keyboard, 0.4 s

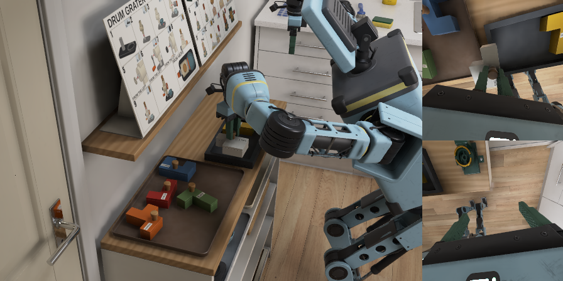R 316 773 1897, 0 100 0, 17 0 98, 110. L 79 889 1439, 0 100 0, 69 0 72, 20. Base. Camera 1010, 1 54 84, 100 -1 0

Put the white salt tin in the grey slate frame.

L> d23 f21 w49 q1 x20
